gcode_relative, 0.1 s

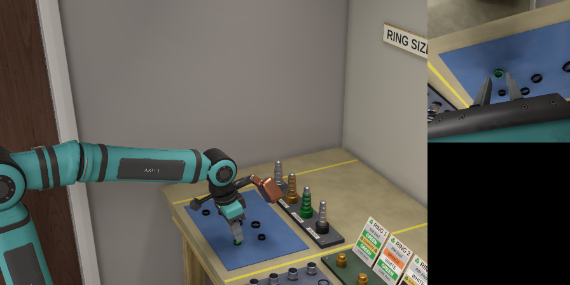R 575 48 34, 21 1 -98, -3 100 0, 31. Camera 71 -1310 999, 29 86 -43, 94 -33 -4

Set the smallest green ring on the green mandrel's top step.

G91 G1 X-0.2 Y0.0 Z-3.2
